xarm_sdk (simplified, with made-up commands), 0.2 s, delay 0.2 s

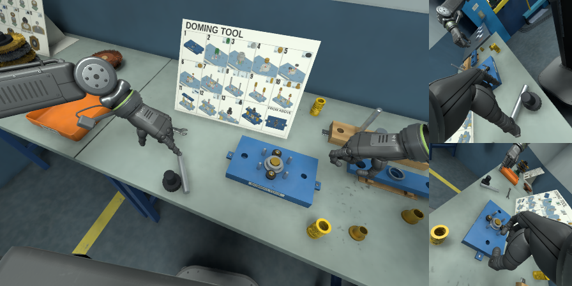R 388 -238 157, 0 0 -100, 35 94 0, 16, tips 14 19 90, 14 59 92, 5 36 62, -8 34 55, -18 32 50. L 387 189 141, 0 0 -100, 12 99 0, 60, tips 12 11 103, 13 -87 104, 5 -36 63, -8 -34 55, -18 -33 49. Base. Head 9 53. Camera 126 12 548, 59 10 -80, 16 -99 0
right.set_servo_cartesian([388.3, -237.7, 156.8, -179.8, 0.2, 159.3])
right.set_gripper_position(173)
right.move_thumb(14.1, 18.9, 90.2)
right.move_index(14.4, 59.4, 91.9)
right.move_middle(5.3, 36.4, 61.9)
right.move_ring(-8.0, 33.7, 55.2)
right.move_little(-17.9, 32.4, 49.9)
left.set_servo_cartesian([387.1, 189.1, 140.9, 179.9, -0.1, 172.8])
left.set_gripper_position(635)
left.move_thumb(12.0, 11.1, 103.0)
left.move_index(12.9, -87.4, 104.4)
left.move_middle(5.4, -36.1, 62.9)
left.move_ring(-8.2, -34.1, 54.9)
left.move_little(-18.1, -33.1, 48.7)
base.move(0.0, 0.0, 0.0)
head.move(9.4, 53.3)

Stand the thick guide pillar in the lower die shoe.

right.set_gripper_position(174)
right.move_thumb(14.2, 18.4, 90.5)
right.move_middle(5.3, 36.4, 62.0)
right.move_ring(-8.1, 33.8, 55.1)
right.move_little(-17.3, 32.4, 49.3)
left.set_servo_cartesian([395.5, 173.9, 98.0, 179.8, -7.3, 184.8])
left.set_gripper_position(282)
left.move_thumb(12.3, -2.6, 97.5)
left.move_index(13.0, -68.0, 91.3)
left.move_middle(5.5, -36.1, 62.6)
left.move_ring(-8.2, -33.4, 55.3)
left.move_little(-18.0, -33.2, 49.9)
base.move(-0.2, 0.0, 0.0)
